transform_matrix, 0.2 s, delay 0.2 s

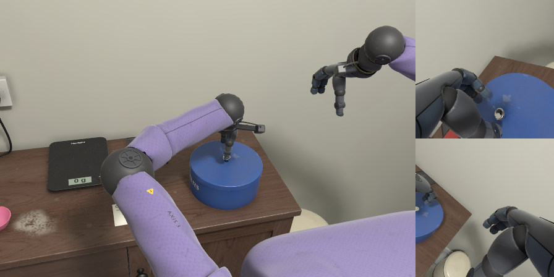R 563 -121 318, 0 0 -100, 100 0 0, 83, tips 17 -11 104, 26 92 107, 7 92 107. L 654 83 141, 1 0 -100, -96 29 -1, 45, tips 16 -10 105, 26 -71 106, 7 -71 106. Camera -135 405 784, 76 -26 -59, -27 -96 6
right matrix: 0.000 1.000 -0.002 0.563 1.000 0.000 0.000 -0.121 0.000 -0.002 -1.000 0.318; gripper: 0.083; thumb: 0.017 -0.011 0.104; index: 0.026 0.092 0.107; middle: 0.007 0.092 0.107
left matrix: -0.294 -0.956 0.011 0.654 -0.956 0.294 0.002 0.083 -0.005 -0.009 -1.000 0.141; gripper: 0.045; thumb: 0.016 -0.010 0.105; index: 0.026 -0.071 0.106; middle: 0.007 -0.071 0.106

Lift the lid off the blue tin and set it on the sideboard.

right matrix: 0.000 1.000 -0.001 0.563 1.000 0.000 0.000 -0.121 0.000 -0.001 -1.000 0.318
left matrix: -0.294 -0.956 0.010 0.652 -0.956 0.294 0.002 0.081 -0.005 -0.009 -1.000 0.122; gripper: 0.034; thumb: 0.017 -0.016 0.105; index: 0.026 -0.066 0.106; middle: 0.007 -0.066 0.106
